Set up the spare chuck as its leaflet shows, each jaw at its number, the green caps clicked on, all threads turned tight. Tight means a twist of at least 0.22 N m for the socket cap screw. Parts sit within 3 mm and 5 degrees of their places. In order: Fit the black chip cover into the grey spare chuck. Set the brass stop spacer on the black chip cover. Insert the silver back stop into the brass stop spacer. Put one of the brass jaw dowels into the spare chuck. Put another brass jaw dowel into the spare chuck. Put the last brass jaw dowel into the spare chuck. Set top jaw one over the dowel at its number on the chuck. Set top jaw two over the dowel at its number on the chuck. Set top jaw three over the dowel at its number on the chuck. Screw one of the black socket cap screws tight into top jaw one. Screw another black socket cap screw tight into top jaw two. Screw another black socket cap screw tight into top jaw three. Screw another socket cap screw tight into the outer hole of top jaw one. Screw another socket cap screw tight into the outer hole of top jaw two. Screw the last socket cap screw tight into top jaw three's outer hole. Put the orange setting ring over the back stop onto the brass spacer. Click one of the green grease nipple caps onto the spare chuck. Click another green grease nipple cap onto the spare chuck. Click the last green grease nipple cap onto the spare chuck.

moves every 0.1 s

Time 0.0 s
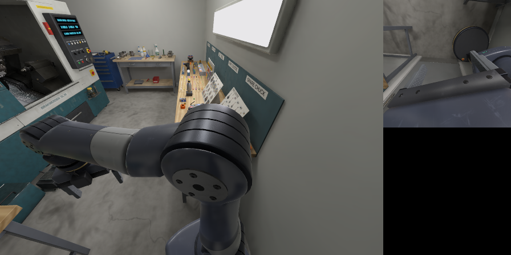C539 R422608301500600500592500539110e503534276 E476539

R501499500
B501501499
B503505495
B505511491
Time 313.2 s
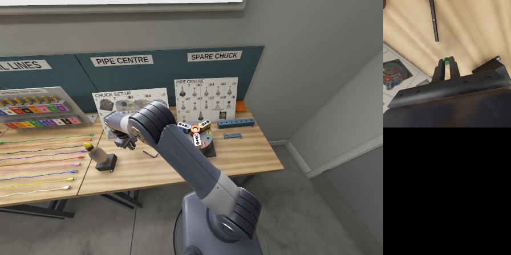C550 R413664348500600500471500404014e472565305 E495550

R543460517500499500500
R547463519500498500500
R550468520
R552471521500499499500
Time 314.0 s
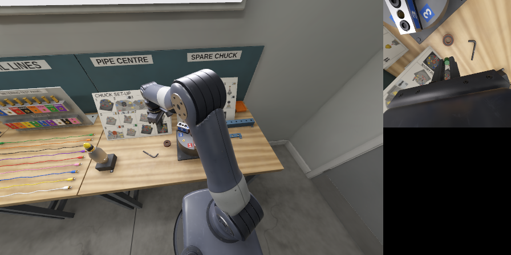C550 R456640366500600500476500403014e500544305 E495550

R557488523500499499500
R558491523500498500500
R558496523
R556502522501499500500
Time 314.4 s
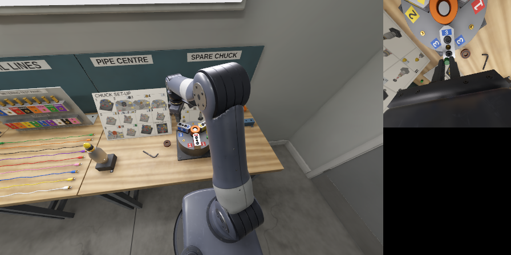C550 R481637377499600499478499402014e512541307 E495550

R554512521501498499500
R550519519
R533522513500499500500
R517521507
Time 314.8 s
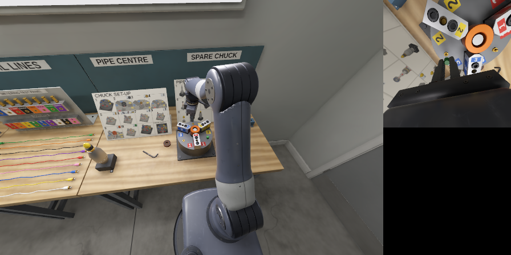C550 R499646384499600500480499402014e518543312 E495550

R507513501
R502504499
hold
hold
hold
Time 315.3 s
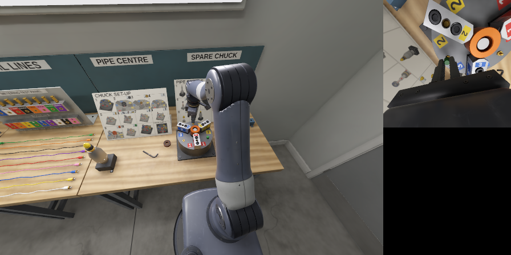C550 R500648384500600500480500402014e519545314 E495550

hold
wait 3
R500501498
R499503498
R500504499
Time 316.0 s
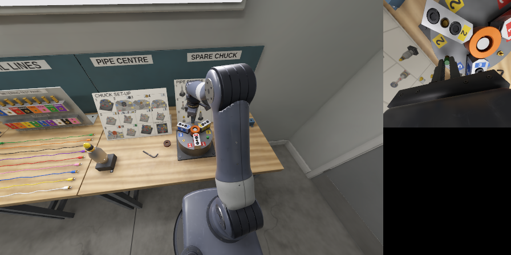C550 R499649384500600500480500402014e518545314 E495550

R500503499
R501504499
R501505499
R501503499
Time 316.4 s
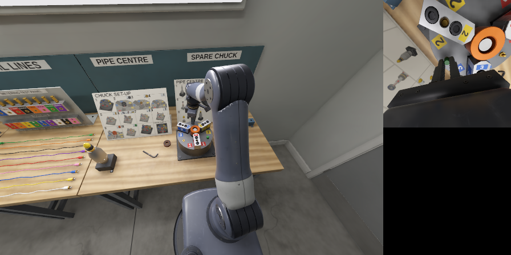C550 R499651384500600500480500402014e518545315 E495550

hold
hold
R501499499500500500514
hold
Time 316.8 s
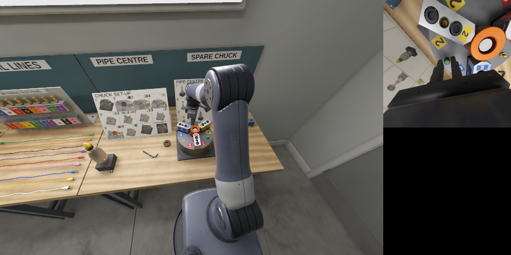C550 R499651384500600500480500402024e518545315 E495550

hold
hold
hold
R500495500
R500491500
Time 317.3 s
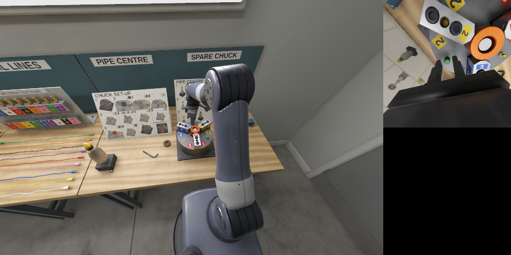C550 R499650384500600500480500402028e518545315 E495550

R501491499
R501493499
R501496499
hold
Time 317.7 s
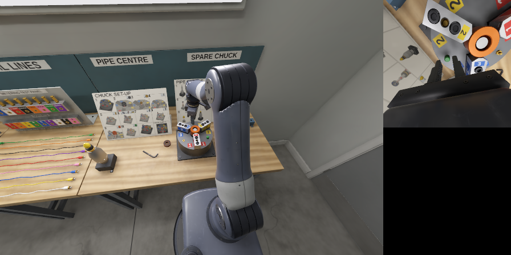C550 R499648384500600500480500402028e518544314 E495550

R501500499500500500472
hold
hold
R500499499
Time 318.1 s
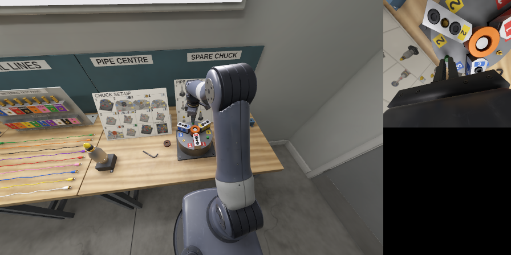C550 R499648384500600500480500402004e518544314 E495550

hold
hold
R501500499
R501503499
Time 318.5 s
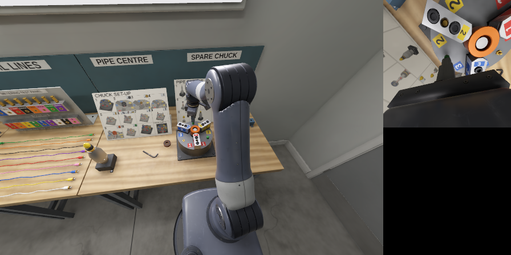C550 R499648384500600500480500402000e518544314 E495550

R501506499
R501508499
R501509499
R501513499
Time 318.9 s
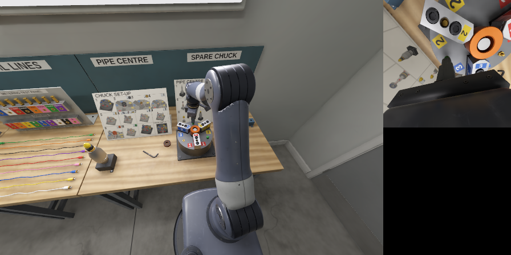C550 R499650384500600501480500402000e518545315 E495550

R501517499
R501517499
hold
hold
R501506499499499499500
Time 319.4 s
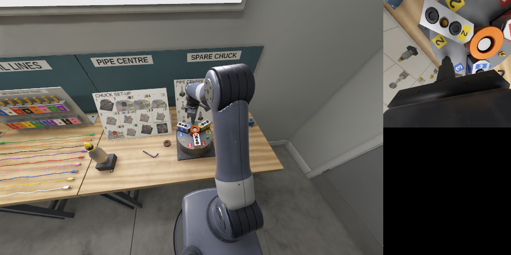C550 R499650384500600501480501402000e518545316 E495550

R500495500499496499500
R494488505499482495500
R487484510500466491500
R481488514502456489500
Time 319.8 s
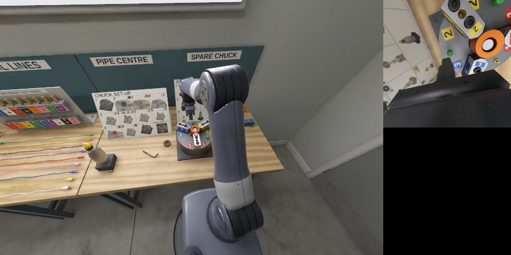C550 R495645387509600502516500401000e515546315 E495550

R478491517504451488500
R477493519506450489500
R474494520508450490500
R473495520510450492500
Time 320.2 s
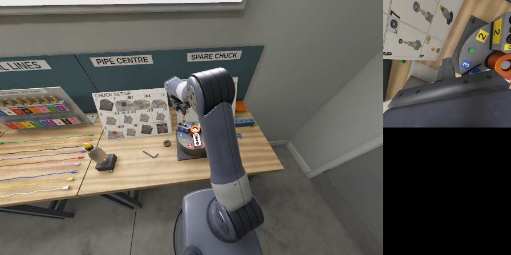C550 R484643395517596522579500439000e508548315 E495550

R471495520512450494500
R470496519513450496500
R469497517513451498500
R472500514511456500500
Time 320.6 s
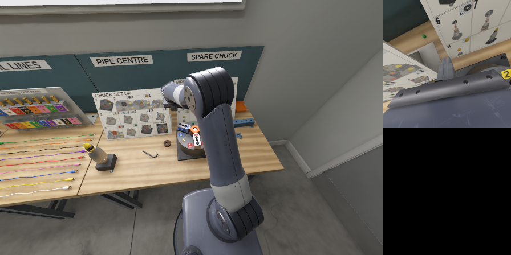C550 R470642404496589546600500508000e506546312 E495550

R479502510509466502500
R489502505505481502500
R498500501
hold
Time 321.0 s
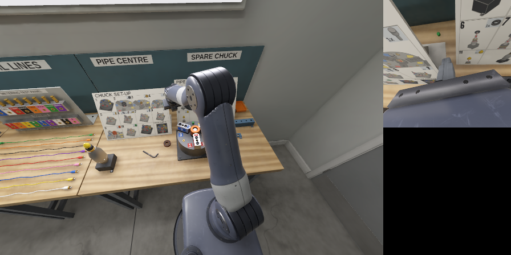C550 R466642406484586549595500532000e508547313 E495550

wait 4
R501500499
hold
hold
hold
R496499498
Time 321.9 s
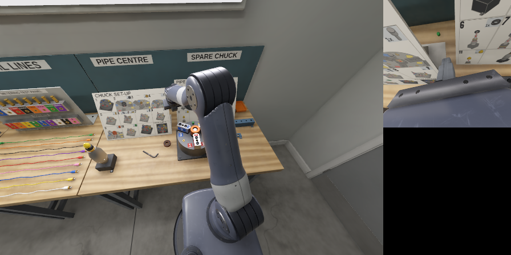C550 R466643406484586549595500532000e508547313 E495550

R492499498
R491499498
R493499498
R496499499
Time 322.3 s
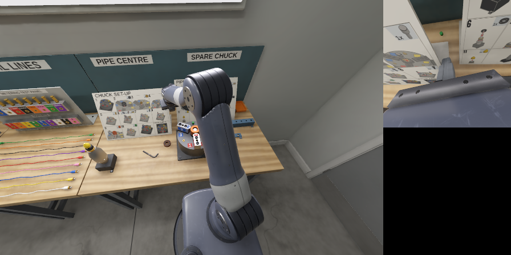C550 R462643405484586549595500532000e506547313 E495550

R499499499
hold
hold
R497499499
R494499498
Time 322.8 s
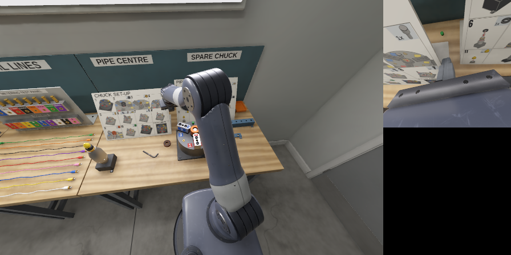C550 R461643405484586549595500531000e505548313 E495550

R495499498
hold
hold
hold
R496499499
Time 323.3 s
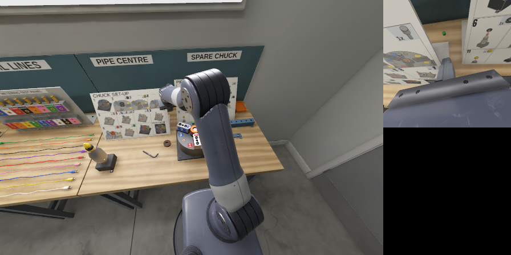C550 R460643405484586549595500532000e505548313 E495550

R490499498
R487499498
R487499498
R487499498
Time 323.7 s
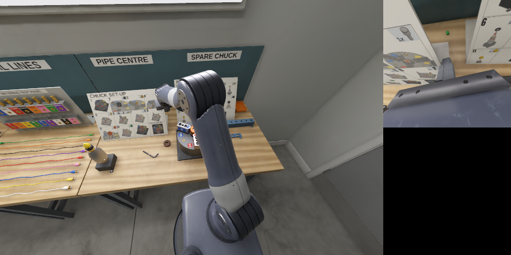C550 R455642404484586549595500531000e502549313 E495550

R490500498
R494500498
hold
hold
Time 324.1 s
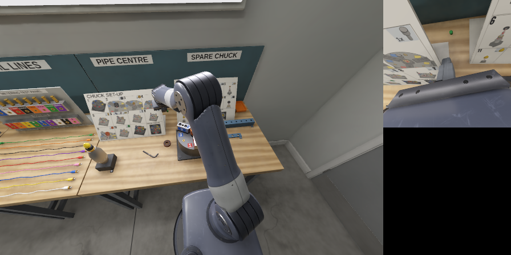C550 R451643404484586549595500531000e501550313 E495550

hold
R512499504
R522499509
R527498517
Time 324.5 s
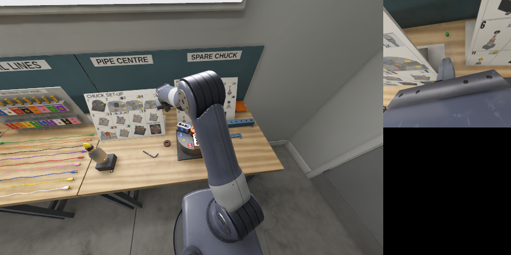C550 R457643407484586548595500532000e503549314 E495550

R526498525
R521499533
R513500536
R507499533
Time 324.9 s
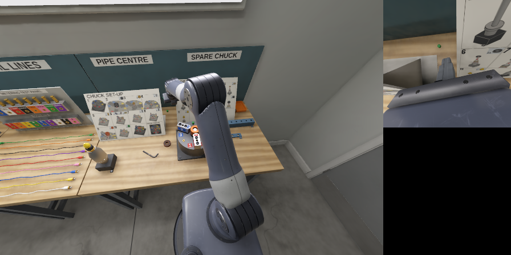C550 R464643421484586548595500532000e506554322 E495550

R505499524
R508499514
R511499505501500500500
R509498500
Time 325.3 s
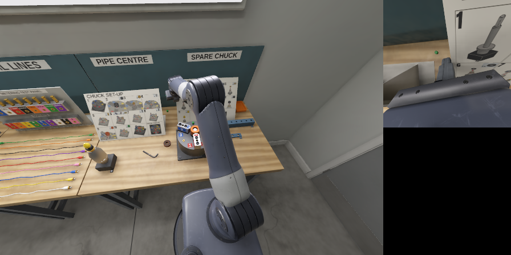C550 R468643427484586549595500532000e506558326 E495550

hold
hold
hold
R506499500
R510499500
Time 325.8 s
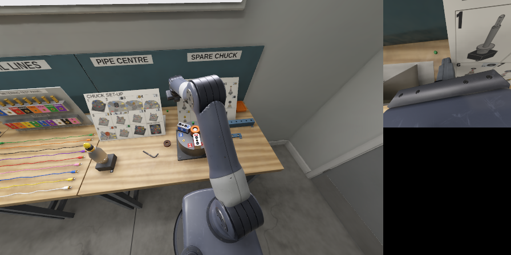C550 R469643427484586549595500532000e507558326 E495550

R513499501
R513499500
R513499500
R511499500
